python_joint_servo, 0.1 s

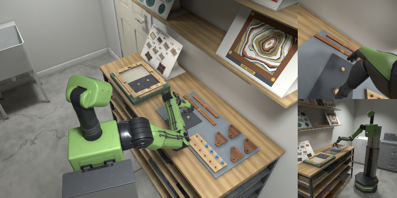R joints 16 37 86 -92 71, 492 -502 87, -1 -1 -100, 20 -98 0, 96, tips 15 -13 123, 23 104 125, 6 107 125, -10 40 66. Torso joints 819. Base. Camera -551 -111 1294, 71 -12 -70, -22 -97 -6
arm.servo_j([0.274, 0.640, 1.496, -1.603, 1.246])
arm.gripper.move(0.096)
arm.move_thumb(0.015, -0.013, 0.123)
arm.move_index(0.023, 0.104, 0.125)
arm.move_middle(0.006, 0.107, 0.125)
arm.move_ring(-0.010, 0.040, 0.066)
torso.move(0.819)
base.move(0.000, 0.000, 0.000)

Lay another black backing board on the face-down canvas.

arm.servo_j([0.277, 0.638, 1.492, -1.602, 1.243])
arm.move_index(0.024, 0.105, 0.125)
arm.move_middle(0.007, 0.107, 0.125)
base.move(0.000, 0.000, -0.006)
